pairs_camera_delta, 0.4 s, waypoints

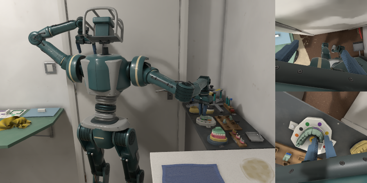R 404 137 1493, 3 96 29, -64 -20 74, 18. L -344 -271 1648, 8 82 57, 93 14 -33, 110. Base. Camera 632, -3 -96 -29

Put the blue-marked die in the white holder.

R: position x=+16 y=-23 z=-17 rotation rx=-0.2 ry=-7.4 rz=-2.3 grip=+4 | base forward=+0 left=+0 turn_left=+0.0
